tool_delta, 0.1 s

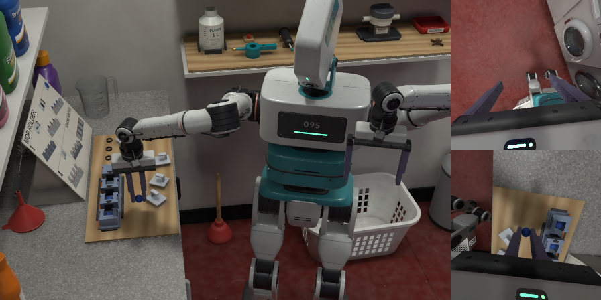R -287 1232 1368, 1 100 0, -99 1 -13, 23. L 394 1030 1220, 0 100 0, -98 0 19, 128. Base. Camera 1312, -1 61 79, 100 1 0

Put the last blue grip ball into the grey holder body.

R459533500499500500477 L500500500500500500500 B500500500
